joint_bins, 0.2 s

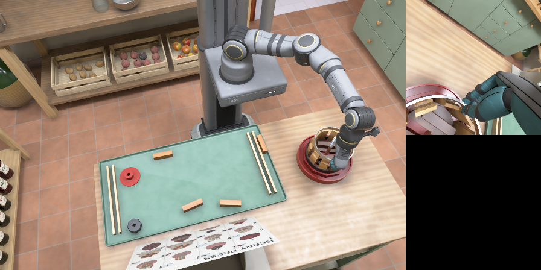R joints -56 74 -81 59 60 78 25, 566 191 136, -36 8 -93, 82 -45 -35, 0, tips 13 32 105, 21 42 106, 7 44 106. Torso joints 587. Base. Camera 942 -305 1128, -51 8 -85, 24 97 -5

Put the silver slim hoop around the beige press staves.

129 129 128 125 127 130 130 2 128 128 128 128 128 128 128 128 128 128 128 128 128
